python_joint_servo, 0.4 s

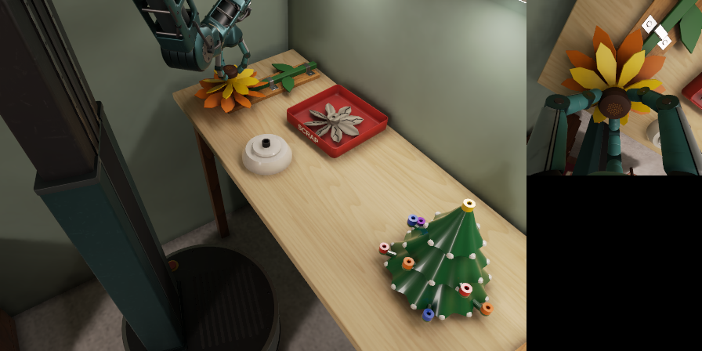R joints -59 14 78 35 -72 117, 244 388 117, 0 -1 -100, 45 -89 0, 42, tips 0 -30 152, 25 14 152, -26 15 152. Torso joints 840. Base. Camera 138 -679 805, 11 67 -73, 97 -23 -6
arm.servo_j([-1.028, 0.246, 1.366, 0.607, -1.258, 2.051])
arm.gripper.move(0.042)
arm.move_thumb(0.000, -0.030, 0.152)
arm.move_index(0.025, 0.014, 0.152)
arm.move_middle(-0.026, 0.015, 0.152)
torso.move(0.840)
base.move(0.000, 0.000, 0.000)

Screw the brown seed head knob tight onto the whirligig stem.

arm.servo_j([-1.121, 0.161, 1.486, 0.224, -0.979, 2.790])
arm.gripper.move(0.045)
arm.move_thumb(0.000, -0.031, 0.152)
arm.move_index(0.026, 0.016, 0.152)
arm.move_middle(-0.027, 0.016, 0.152)
